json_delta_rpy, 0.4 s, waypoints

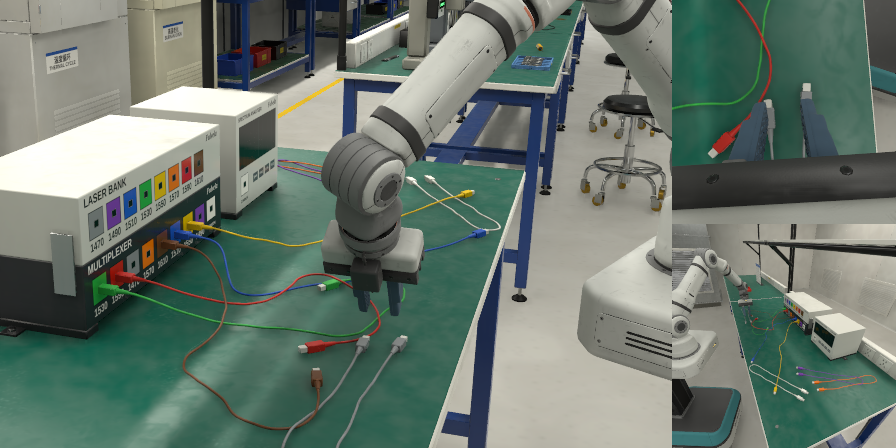R 308 460 67, 20 -46 -86, -92 -40 0, 28. Base. Camera -304 1319 521, 59 -74 -32, -78 -63 3

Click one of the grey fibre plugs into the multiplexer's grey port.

{"arm": {"position": {"x": -22.3, "y": 0.3, "z": -19.7}, "rotation": {"roll": 0.3, "pitch": 0.4, "yaw": -5.5}}}
